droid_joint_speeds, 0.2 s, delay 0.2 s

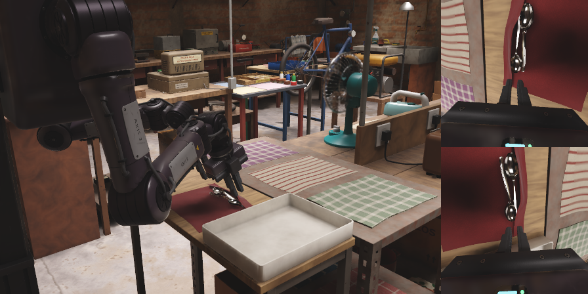R joints 3 11 -36 103 17 -81 -69, 474 -73 65, 36 0 -93, 93 -1 36, 11. L joints 6 15 -28 102 -29 -79 -30, 481 84 65, 37 -1 -93, -93 1 -37, 11. Torso joints 867. Base. Camera -176 -902 526, 56 77 -30, 80 -59 -3

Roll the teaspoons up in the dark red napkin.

[0.20, -0.34, 0.32, -0.39, -0.17, -0.23, -0.18, 0.93, 0.21, -0.41, 0.36, -0.45, -0.16, -0.27, -0.25, 0.93, 0.000, 0.000, 0.000, 0.00]
